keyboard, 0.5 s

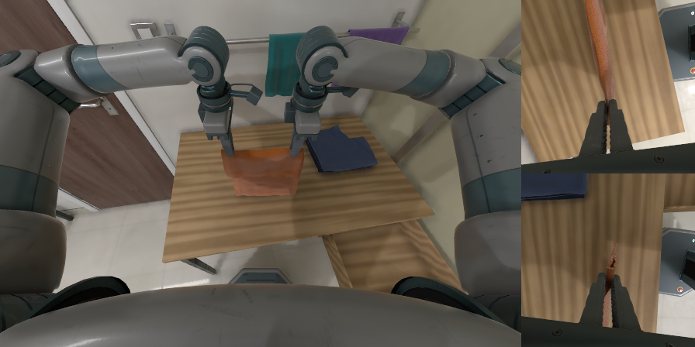R 101 387 357, 0 100 9, -1 9 -100, 11. L -93 388 359, 0 100 8, -1 8 -100, 6. Base. Head 0 54. Camera 1483, 0 82 58, 100 0 0

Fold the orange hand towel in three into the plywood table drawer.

R> x4 L> z2 B -28 -18 -16.0
